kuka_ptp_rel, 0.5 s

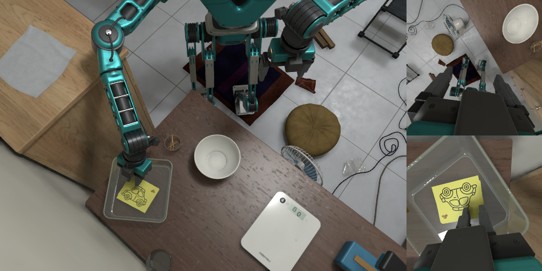R joints 93 42 -115 59 -94 59 -123, 627 -402 23, 30 -20 -93, -56 -83 0, 22. L joints 132 17 -109 82 -50 92 -121, 437 51 308, 0 0 -100, 0 -100 0, 94. Torso joints 93. Camera 850 -195 1024, -33 3 -94, 9 100 0

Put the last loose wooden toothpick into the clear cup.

R: PTP_REL {A1 0.09, A2 -4.62, A3 -0.77, A4 -2.08, A5 -0.73, A6 6.33, A7 18.32}
